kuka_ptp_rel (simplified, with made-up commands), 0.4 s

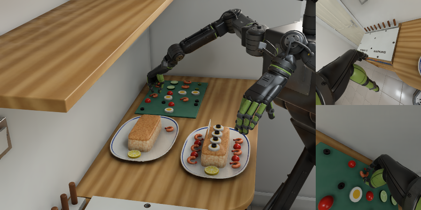R joints 86 117 -113 95 56 -36 55, 217 -706 44, -1 0 -100, 58 -82 0, 9, tips 15 30 124, 15 64 126, 7 44 74, -10 40 66, -21 39 59. L joints 97 51 -66 125 74 -99 68, 430 177 317, 0 0 -100, -100 0 0, 96, tips 15 12 123, 21 -106 124, 4 -106 125, -13 -107 122, -28 -104 102. Torso joints 432. Base. Camera 1171 916 858, -46 -78 -43, -85 52 -4

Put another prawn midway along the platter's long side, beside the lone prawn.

R: PTP_REL {A1 0.03, A2 0.08, A3 -0.19, A4 0.21, A5 -0.33, A6 0.04, A7 0.34}
R: GRIP(9.4)
L: PTP_REL {A1 0.01, A2 -0.05, A3 -0.01, A4 -0.01, A5 -0.01, A6 -0.02, A7 0.03}
